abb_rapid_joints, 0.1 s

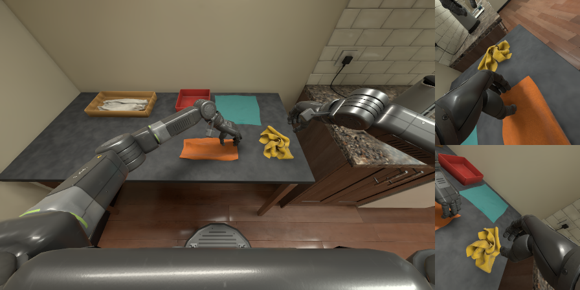R joints 67 74 -65 124 54 -63 48, 456 -289 203, 14 2 -99, 98 13 14, 22, tips 15 29 124, 21 65 125, 4 65 125, -13 65 122, -28 67 109. L joints 62 12 -70 69 83 -63 -42, 492 -57 46, -1 1 -100, -4 100 1, 38, tips 15 -21 125, 21 -73 125, 4 -74 125, -13 -73 121, -28 -75 109. Torso joints 369. Base. Head 0 53. Camera 68 -2 593, 60 0 -80, 0 -100 0
T_ROB_R: MoveAbsJ [66.8,73.9,-65.2,124.5,53.9,-62.6,48.1], vmax, fine, tool0;
T_ROB_R: g_MoveTo 21.6;
T_ROB_R: Set_thumb [14.8,28.6,124.3];
T_ROB_R: Set_index [21.4,65.2,125.0];
T_ROB_R: Set_middle [4.0,65.1,125.3];
T_ROB_R: Set_ring [-12.7,65.0,121.8];
T_ROB_R: Set_little [-27.6,67.3,108.9];
T_ROB_L: MoveAbsJ [62.0,12.3,-69.9,69.2,83.3,-62.8,-41.7], vmax, fine, tool0;
T_ROB_L: g_MoveTo 37.5;
T_ROB_L: Set_thumb [15.2,-20.7,124.9];
T_ROB_L: Set_index [20.9,-72.8,125.5];
T_ROB_L: Set_middle [3.9,-73.5,125.1];
T_ROB_L: Set_ring [-12.5,-73.4,121.4];
T_ROB_L: Set_little [-27.6,-75.3,109.4];
Set_torso [369.2];
Set_base [0.0,0.0,0.0];
Set_head [0.0,52.6];

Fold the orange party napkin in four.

T_ROB_R: g_MoveTo 21.7;
T_ROB_R: Set_thumb [14.6,28.7,124.3];
T_ROB_R: Set_index [21.0,65.9,125.5];
T_ROB_R: Set_middle [4.1,65.1,125.3];
T_ROB_R: Set_ring [-12.7,64.6,121.9];
T_ROB_R: Set_little [-27.5,67.4,108.9];
T_ROB_L: MoveAbsJ [61.8,10.8,-70.0,66.9,84.0,-63.1,-45.0], vmax, fine, tool0;
T_ROB_L: g_MoveTo 37.7;
T_ROB_L: Set_thumb [15.1,-20.8,124.8];
T_ROB_L: Set_index [20.9,-72.7,125.5];
T_ROB_L: Set_middle [4.5,-73.3,125.7];
T_ROB_L: Set_ring [-12.6,-73.2,122.1];
T_ROB_L: Set_little [-27.7,-75.8,109.7];
